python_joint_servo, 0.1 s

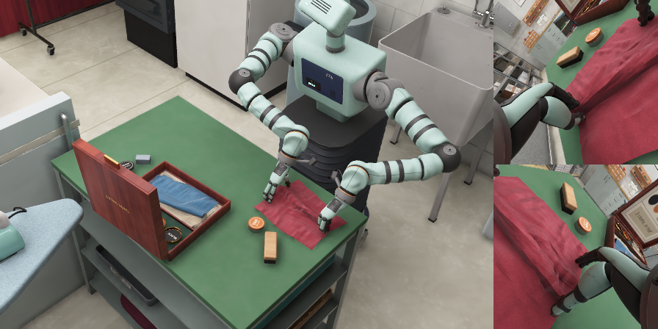R joints 103 10 -88 80 88 -95 128, 496 138 818, -11 0 -99, 99 -4 -11, 81, tips 13 -8 104, 17 87 105, 3 86 106. L joints 30 81 -27 119 68 -66 67, 503 343 813, 1 0 -100, -100 4 -1, 0, tips 14 -35 103, 18 -47 105, 4 -46 103. Torso joints 171. Base. Camera 1533 911 2100, -55 -49 -67, -69 72 4
right.servo_j([1.799, 0.176, -1.529, 1.389, 1.530, -1.653, 2.243])
right.gripper.move(0.081)
right.move_thumb(0.013, -0.008, 0.104)
right.move_index(0.017, 0.087, 0.105)
right.move_middle(0.003, 0.086, 0.106)
left.servo_j([0.520, 1.406, -0.480, 2.069, 1.181, -1.160, 1.162])
left.gripper.move(0.000)
left.move_thumb(0.014, -0.035, 0.103)
left.move_index(0.018, -0.047, 0.105)
left.move_middle(0.004, -0.046, 0.103)
torso.move(0.171)
base.move(0.000, 0.000, 0.000)

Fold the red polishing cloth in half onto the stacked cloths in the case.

right.servo_j([1.807, 0.172, -1.537, 1.406, 1.514, -1.662, 2.275])
right.gripper.move(0.071)
right.move_thumb(0.013, -0.002, 0.105)
right.move_index(0.017, 0.082, 0.106)
right.move_middle(0.003, 0.082, 0.106)
left.servo_j([0.538, 1.408, -0.485, 2.064, 1.211, -1.175, 1.157])
left.gripper.move(0.003)
left.move_thumb(0.013, -0.030, 0.103)
left.move_index(0.018, -0.051, 0.104)
left.move_middle(0.004, -0.054, 0.104)
